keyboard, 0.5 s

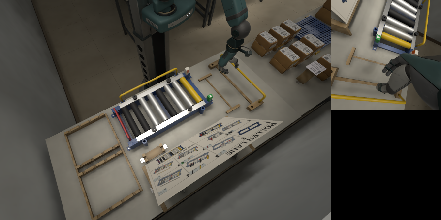R 340 711 596, 60 80 4, -80 60 -6, 35, tips 15 22 125, 21 72 125, 5 72 125. Base. Camera 902, -3 90 44, 100 3 0

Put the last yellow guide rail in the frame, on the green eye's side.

> d68 f31 w22 q20 x7 thumb 1 4 0 index 0 -3 0 middle 0 -1 0
